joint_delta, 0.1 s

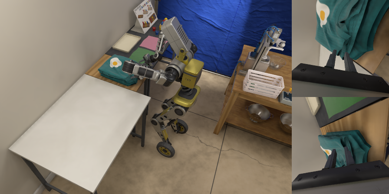R joints 116 16 -131 130 -144 72 38, 444 -62 116, 77 6 -63, -63 -5 -78, 25. L joints 113 30 -133 137 -148 80 38, 429 140 111, 77 7 -63, -63 -5 -78, 25. Torso joints 369. Base. Camera -376 1350 1385, 32 -61 -73, -86 -51 4

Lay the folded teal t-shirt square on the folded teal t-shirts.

R487492494502478518515500 L484494493501474516516500 B500500500
